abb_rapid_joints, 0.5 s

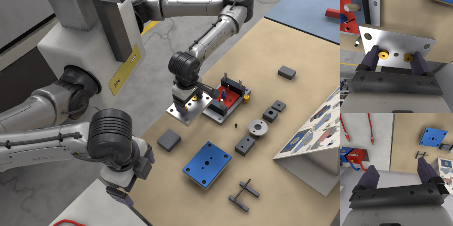R joints -5 125 20 110 127 -90 27, 387 -408 370, 0 0 -100, 0 100 0, 94. L joints 93 15 -90 123 92 -88 -90, 337 -20 143, 0 -1 -100, -32 -95 1, 78. Torso joints 306. Base. Camera 650 -594 967, -35 49 -80, 90 40 -15
T_ROB_R: MoveAbsJ [-4.5,124.7,20.0,109.6,127.2,-90.1,27.3], vmax, fine, tool0;
T_ROB_R: g_MoveTo 94.0;
T_ROB_L: MoveAbsJ [92.7,14.8,-90.3,123.1,92.4,-88.3,-90.1], vmax, fine, tool0;
T_ROB_L: g_MoveTo 77.6;
Set_torso [306.0];
Set_base [0.0,0.0,0.0];

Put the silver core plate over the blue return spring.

T_ROB_R: MoveAbsJ [-4.5,125.0,20.2,109.1,127.5,-90.6,27.0], vmax, fine, tool0;
T_ROB_L: MoveAbsJ [93.4,34.5,-90.6,123.7,93.3,-89.1,-109.1], vmax, fine, tool0;
T_ROB_L: g_MoveTo 70.7;
Set_torso [302.4];
Set_base [0.0,-0.1,0.0];
